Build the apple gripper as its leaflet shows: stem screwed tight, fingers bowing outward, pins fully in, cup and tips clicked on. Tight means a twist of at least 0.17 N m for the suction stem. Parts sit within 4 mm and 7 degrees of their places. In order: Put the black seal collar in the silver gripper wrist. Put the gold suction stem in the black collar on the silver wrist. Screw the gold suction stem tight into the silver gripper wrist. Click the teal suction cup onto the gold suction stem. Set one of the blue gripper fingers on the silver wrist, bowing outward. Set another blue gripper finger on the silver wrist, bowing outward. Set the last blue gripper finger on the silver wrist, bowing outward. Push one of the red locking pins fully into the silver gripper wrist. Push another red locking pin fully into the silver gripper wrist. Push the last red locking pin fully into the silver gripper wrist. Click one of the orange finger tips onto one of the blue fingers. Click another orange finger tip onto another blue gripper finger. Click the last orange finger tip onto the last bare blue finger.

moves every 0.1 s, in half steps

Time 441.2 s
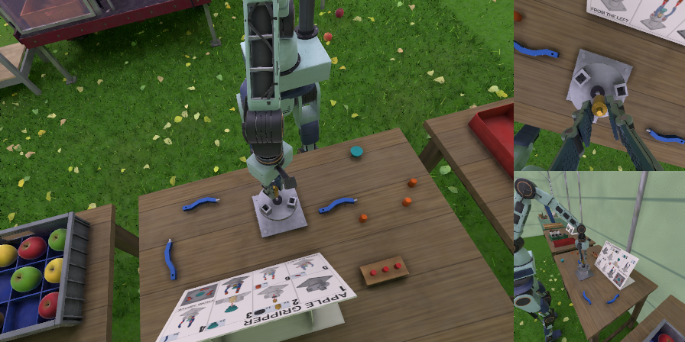C559 R491674338500600500431500428023e496549404

R504526500500498498500
hold
hold
hold
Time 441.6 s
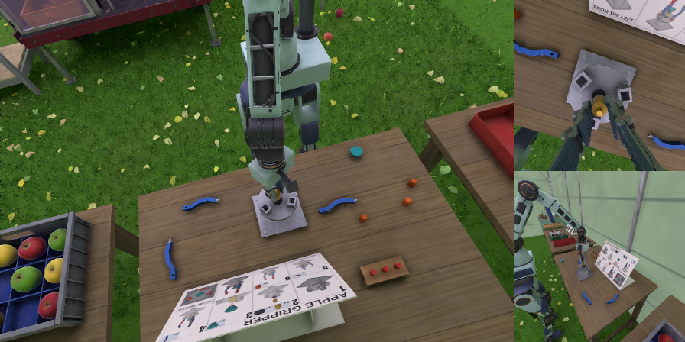C559 R492679338501600500432501426023e496550402

R498508502
R498516502498500500500
R498518502
R500514500
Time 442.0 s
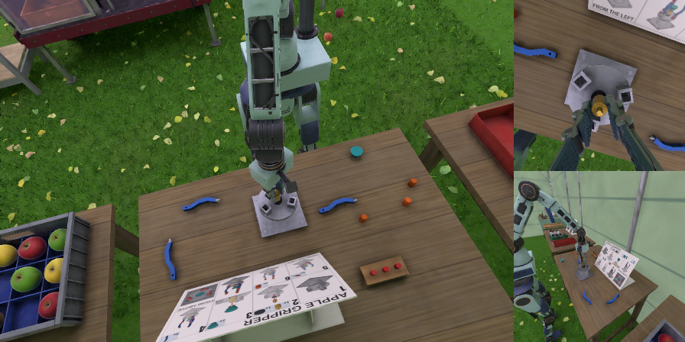C559 R492681338500600499432500427023e496551402

hold
R500502500
hold
hold
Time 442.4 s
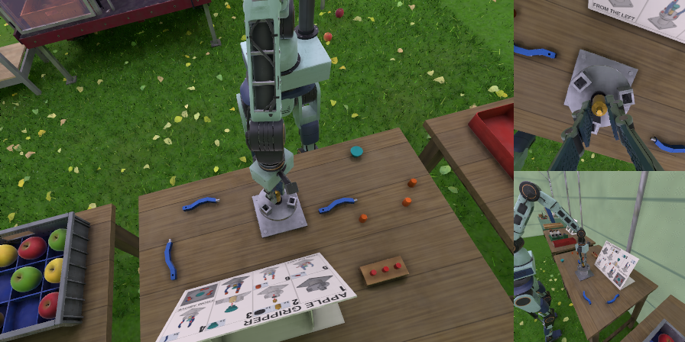C559 R492682338501600499432500426023e496551401

R498498500500544500500
R498498500500588500500
R498498500500604500500
R500498500500604500500
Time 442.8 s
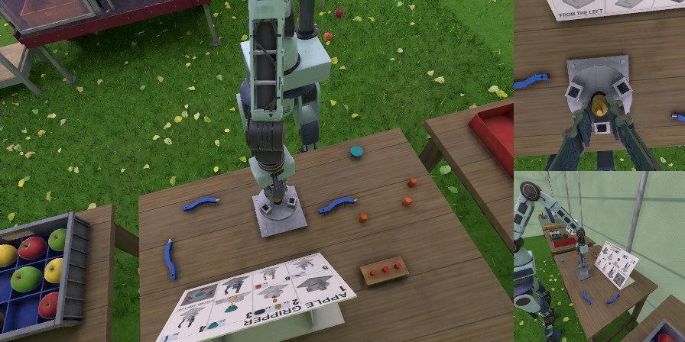C559 R492683338501600499405500469023e500551401

R500498500500606500500
R500498500500606500500e542504496
R498498500500606500500
R500498500500604502500
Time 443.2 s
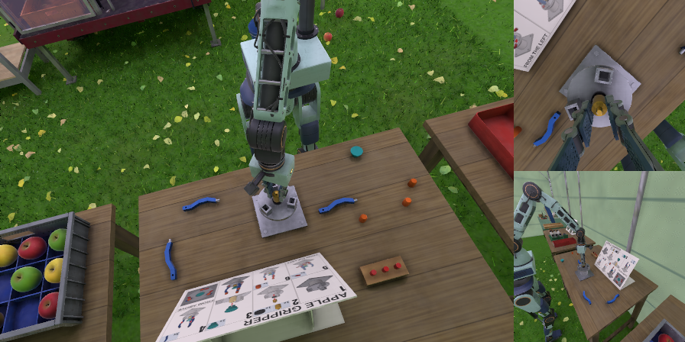C559 R492683338500600499411501546023e508552400

R500498500500606502500
R500498500500604500500
R498498500500604500500
R498496500500604502500
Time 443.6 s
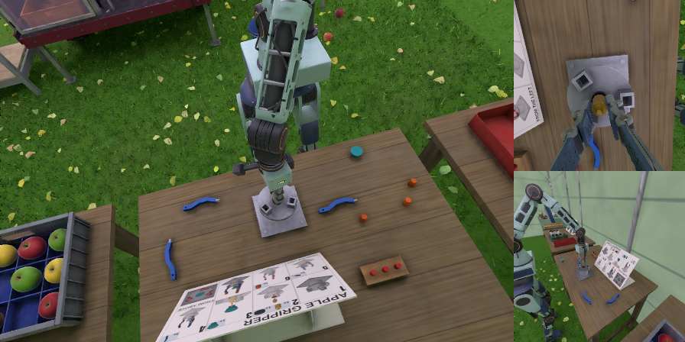C559 R492683338500600500470500596023e515554399

R500496500500606502500
R500496500500606502500
R498496498500606502500
R498496498500606500500
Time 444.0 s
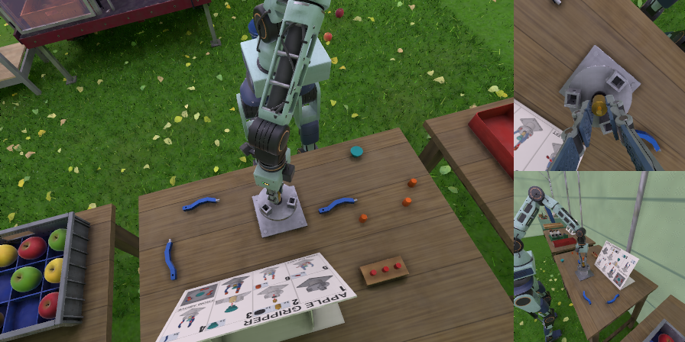C559 R492683338499600500547500588023e523557398

R498496498500606500500
R498496498500604502500
R498496498500604502500
R498496498498606502500
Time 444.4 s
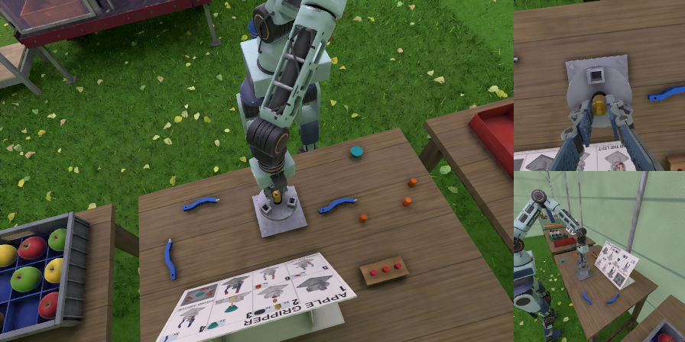C559 R492683338500600501596499528023e530561397

R498496498498606502500
R498496498500596502500
R498496498500562502500
hold
